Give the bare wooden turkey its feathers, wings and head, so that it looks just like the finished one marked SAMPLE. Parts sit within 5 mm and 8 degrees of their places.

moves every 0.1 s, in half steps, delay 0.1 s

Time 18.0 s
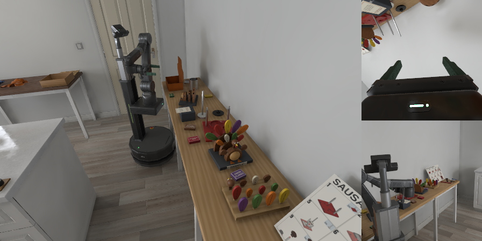C532 R449605607598507483518479596110e417556696

hold
B500499500
B501496501
B501492502
B502487503
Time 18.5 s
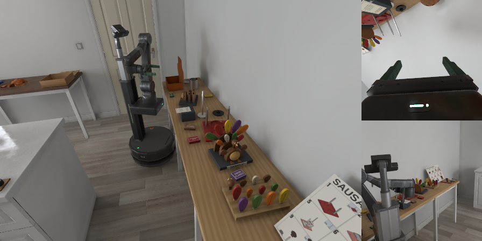C532 R449605606598507483518479596110e417556695

R501500498 B503483504
B503479505
B504475505
B505471506
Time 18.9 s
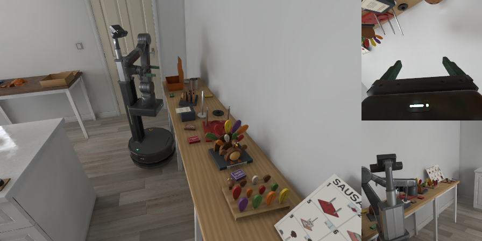C532 R449605597599507484517479596110e415556686

B505467507
B505463508
B506460509
B507457510
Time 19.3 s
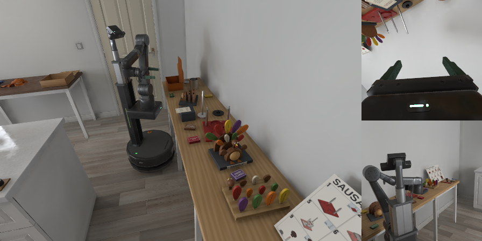C532 R449605582599507487514479597110e413556670

B508453511
B508449511
B509447512
B509444512
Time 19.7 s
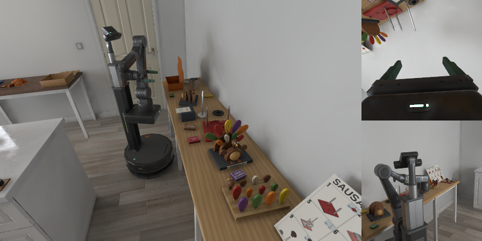C532 R450605562599507490511479597110e411556649

B510441513
B510439514
B510437514
B511435514
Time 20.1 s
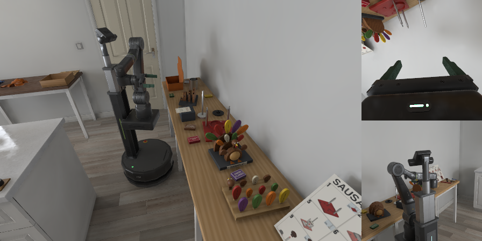C532 R452605541600507494508479597110e410556629

B511433515
B511431516
B512429516
B512428515
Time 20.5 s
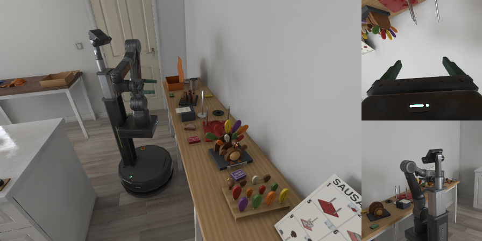C532 R455605510600507499502479598110e409556593

B512428516
B512427516
B512426516
B512426517
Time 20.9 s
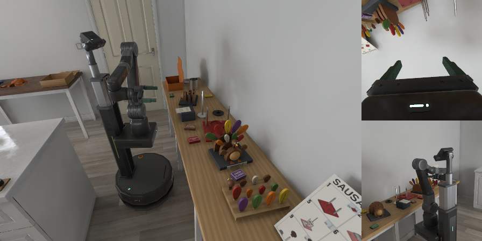C532 R461605480600507504498479598110e411556561

B513426517
B513427516
B512427516
B512428516
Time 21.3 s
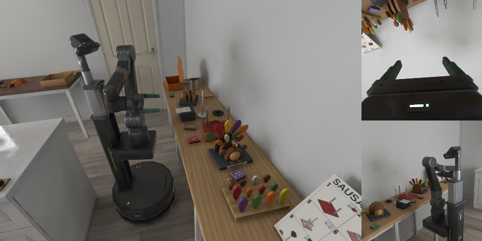C532 R468605451599507509493479598110e413556529

B512428516
B511430516
B511431515
B511433515
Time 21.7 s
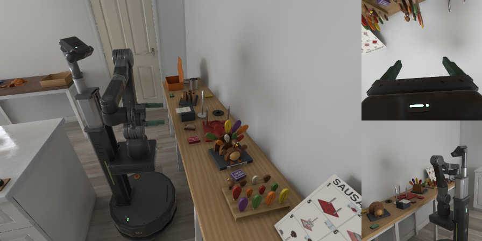C532 R474605426599507513489479597110e416556506

B511435515
B510437514
B510439513
B510442513
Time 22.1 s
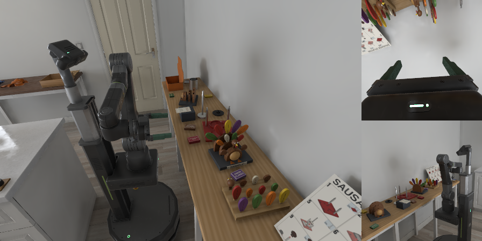C532 R484605399598507518484479596110e422556471

B509444512
B508447512
B508450511
B508454510
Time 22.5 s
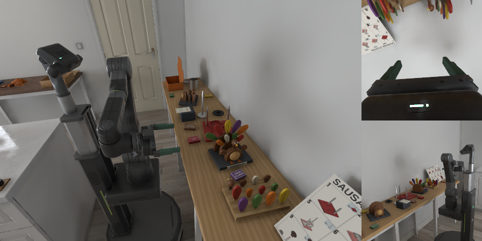C532 R490605380597507521481479596110e426556454

B507457510
B506460509
B506464508
B505468507
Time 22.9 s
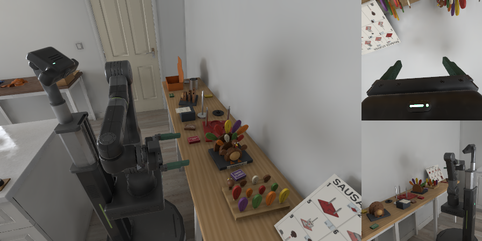C532 R498605363597507524478479595110e432556432

B504472506
B504476505
B504479505
B503483504
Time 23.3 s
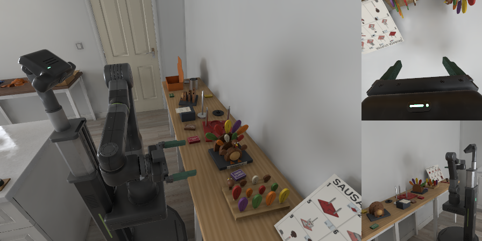C532 R502605354596507526476479595110e435556421

B501488503
B501493502
B501496501
hold
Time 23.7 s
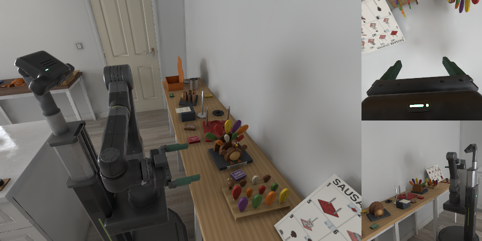C532 R503605351596507527475479595110e436556418

hold
hold
R502498501
R502490501e500490500
R500476500e500474500
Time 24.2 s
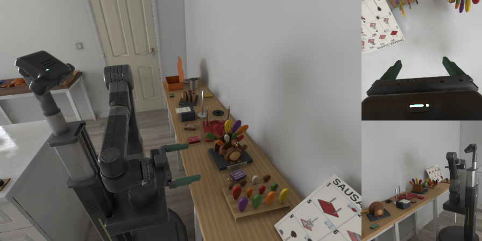C532 R504605351596507527475479595110e436556418

R500462500e500462500
R500452500e499460504
R501448503e500460506
R501454503e499458502
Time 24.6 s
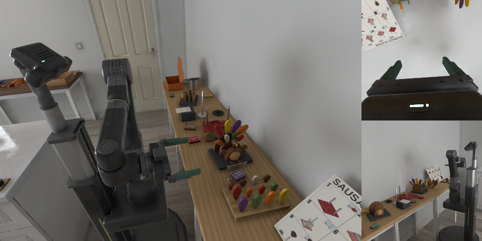C532 R503595351596507527475479595110e436547419

R502458501e500458500
R500460500e500460500
R500462500e501460498
R502462501e501460498
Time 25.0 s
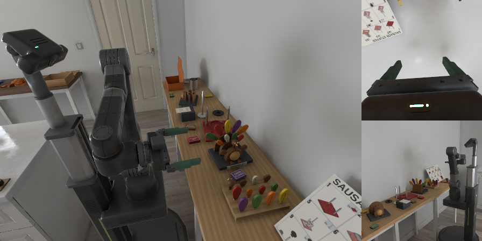C532 R503586351596507527475479595110e436538419

R502462501e500460500
R499464502e501460498
R499476502e501460492
hold
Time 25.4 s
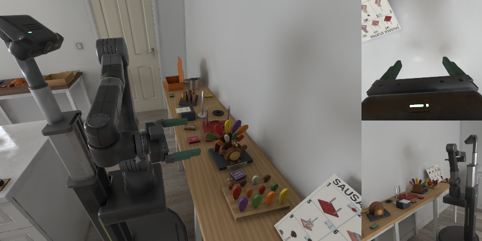C532 R503578351596507527475479595110e436529418

hold
hold
hold
R502498501
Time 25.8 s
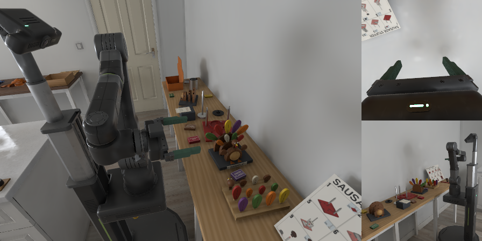C532 R503578351596507527475479595110e436529418

R506496500497498501460
R528492506484494509460
R550490509472490518460
R571490515462486525500
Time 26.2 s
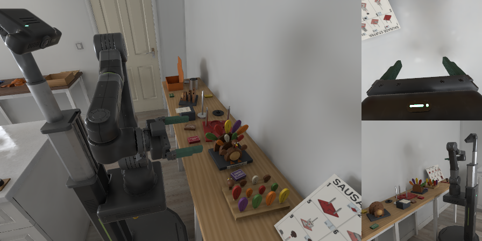C532 R507577351595514529473485595110e432529418

R585492517452484528500
R590498517447484530460
R590510515447484530500
R590524515449482531500
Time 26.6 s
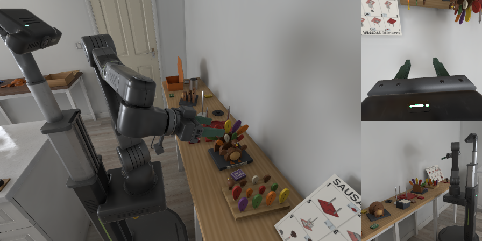C532 R526576355585544530461512591049e423529411

R586536516449482531500
R582548514447482530500
R576556514448482528500
R570566512448482528500
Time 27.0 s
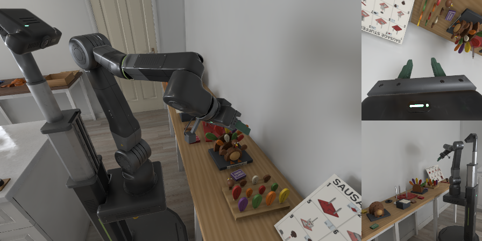C532 R542583357570569520446532578049e426527400

R564572510447482530500
R558576510447482530500
R554578511448482528500
R548580508449482529500
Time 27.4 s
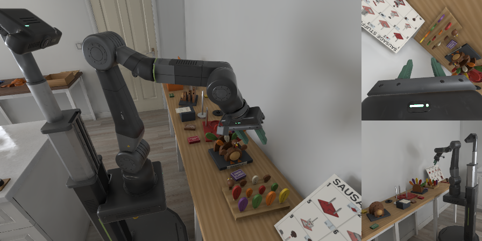C532 R556599359550586498428544554049e442526392

R544582507449482531500
R540584506447482530500
R537584504448482528500
R535584504449482529500
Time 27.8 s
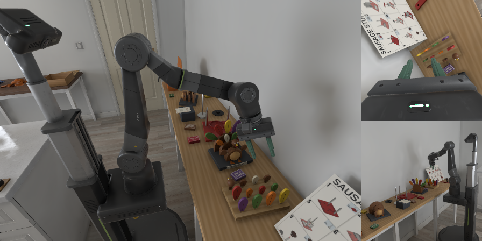C532 R567619361530589464411539522049e470530394

R532582505449482529500
R530582504449482529500
R527580503449482529500
R525574502453482526500
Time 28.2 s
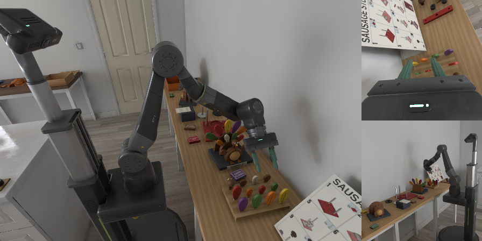C532 R575638362518575436402521497049e495541401

R522564504458484521500
R514550503469490516500
R510534501479492512500
R504514499489496507500
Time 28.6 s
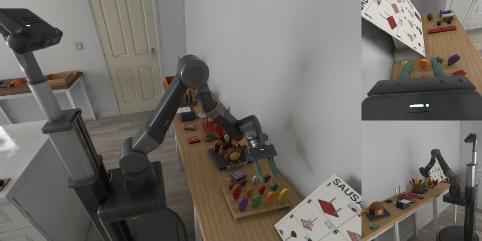C532 R579651363515556419401502484049e510552406

R500502500
hold
hold
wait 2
R496498499
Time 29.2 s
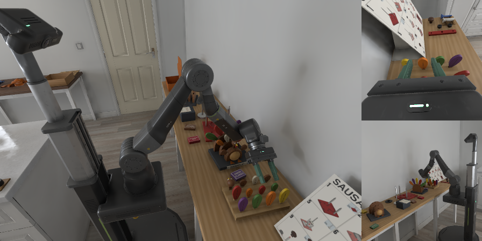C532 R580652363515554417402500483049e511553407

hold
R496498499
hold
R498498499
hold
R499514496502500501500
R500536487506500500500
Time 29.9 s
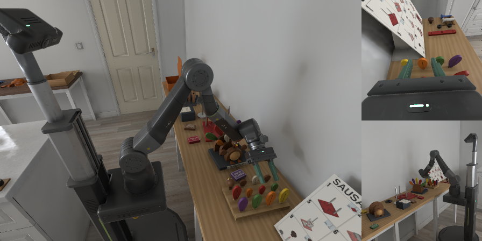C532 R580652363515555417402500483049e511553406

R502552477508500501500
R502554471506500500500
R502546471
R503538473502500501500
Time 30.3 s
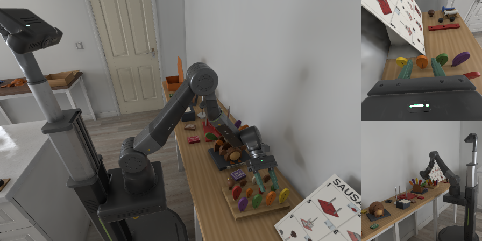C532 R581663357514558420401500483049e517559403

R500524481
hold
hold
R499498502
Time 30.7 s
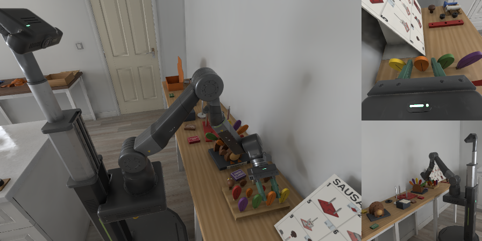C532 R581668354514559420401500483049e519560401

hold
R498498499500500500460
R498498499500500500460
R497498501500500500460
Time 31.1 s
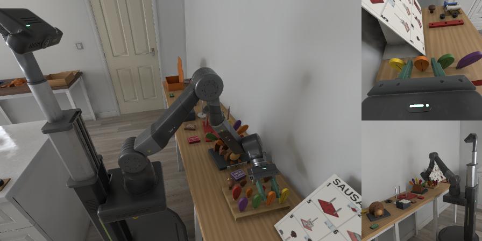C532 R581668354514559420401500483049e519560401

hold
R498498499500500500463
R498498499
R498494499
R497472501
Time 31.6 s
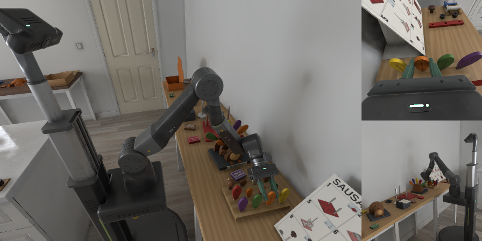C532 R581668354514559420401500483036e519560401

R497446503501500498500
R493426514503496497500
R485416531504492495500
R475412553507488492500
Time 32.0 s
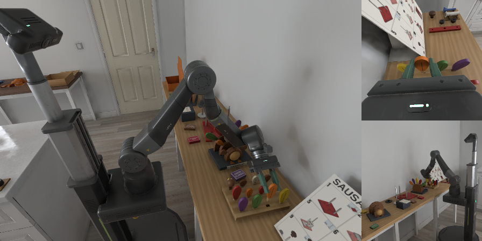C532 R580653358518560422402502480036e508550402

R466412571508486490500
R459418587510486491500
R456426595510484491500
R453434598510484491500
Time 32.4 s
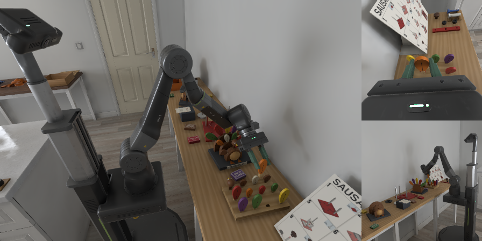C532 R572635376531563429406512469036e487537406

R451438602510486491500
R450440605510486491500
R451444608510484491500
R452452610510484491500
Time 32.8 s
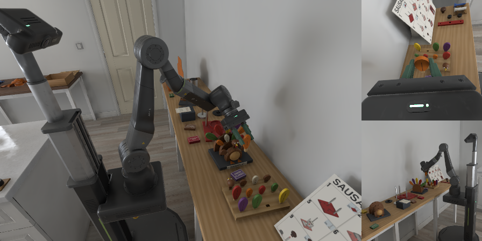C532 R561622399544565438411521459036e467530408

R454458613512484491500
R454466617511484493500
R455472620510484491500
R457480623510484491500
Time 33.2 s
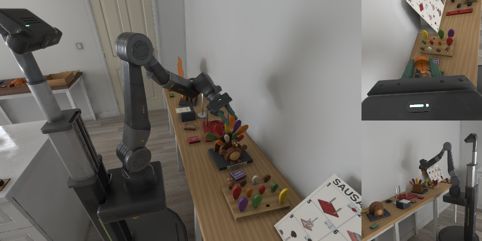C532 R551614425556566449419530450036e456528408

R457486623510484491500
R458492625512484491500
R460496626512484491500
R462502626510484491500
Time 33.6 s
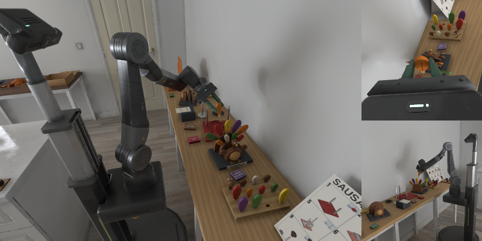C532 R541612452566565461428540444036e453529414

R463506627510484491500
R463510629510484491500
R465512630512484491500
R467514628512484491500
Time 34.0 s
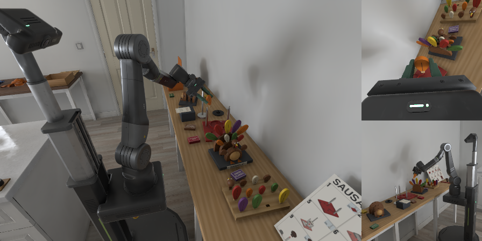C532 R533613480574562474438549439036e453532426

R468516627510484491500
R470520627510482489500
R471524630510482489500
R472526628510484491500
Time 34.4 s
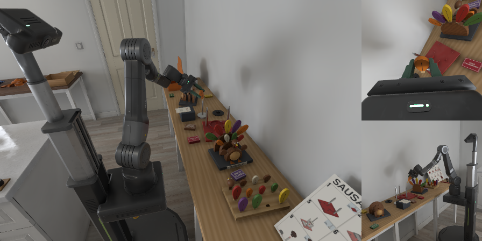C532 R526617508581557488449558436036e452538441

R474528629510484491500
R476528627512482489500
R476530627512482489500
R476532627510484491500
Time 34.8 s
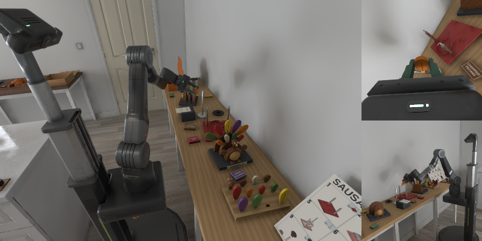C532 R521623533585553500460565435036e451545454

R478536628510484491500
R481538627510482489500
R485540626510482489500
R492546624510482489500
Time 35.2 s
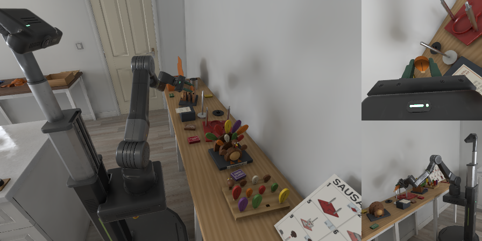C532 R516631564588545515474572436036e450564475

R498554618512482491500
R507558606510484491500
R513554589509486493500
R516546563506490494500
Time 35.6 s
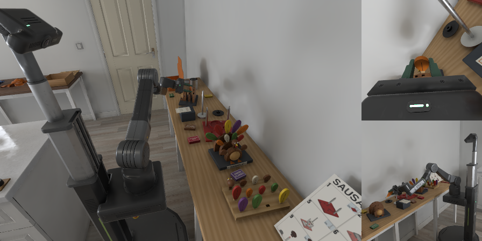C532 R516641585588539527485577438036e451580486

R516534540
R510520519
hold
hold
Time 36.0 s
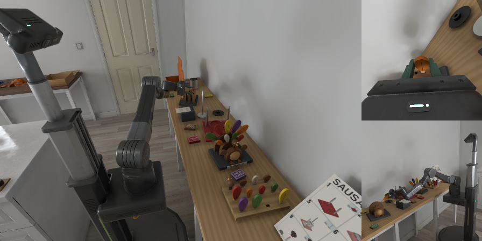C532 R519648593588536530488579439036e453593492

hold
hold
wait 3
R501500496
R504502499500498500500
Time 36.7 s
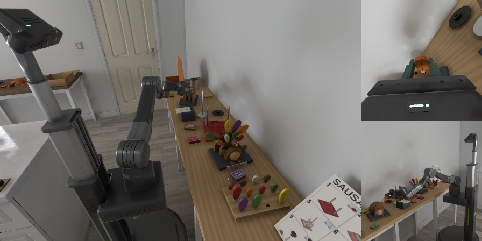C532 R519648593588536530488579439036e453593492

R506506500
R506508500
R504506501
R502504505
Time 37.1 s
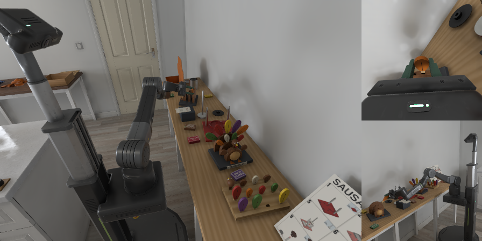C532 R520650594588536531489579439036e454594493

R500504506
R500506506
R500504506
R500506506
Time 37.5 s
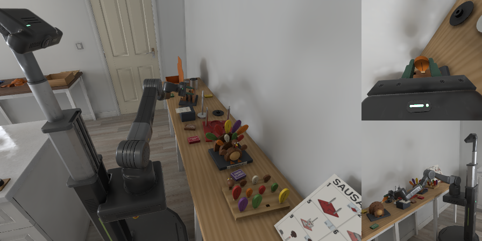C532 R520651596588536531489579439036e454598494

R502506507
R502506507
R502504505
R501504504
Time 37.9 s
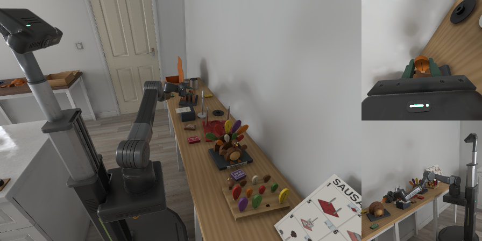C532 R521653598588536531489579439036e454601495

R500504506
R501504504
R499502502
R499498497
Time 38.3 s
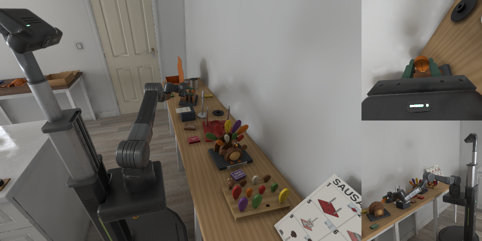C532 R521653599588536531489579439036e454604496

hold
hold
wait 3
R501498498500500500512
hold
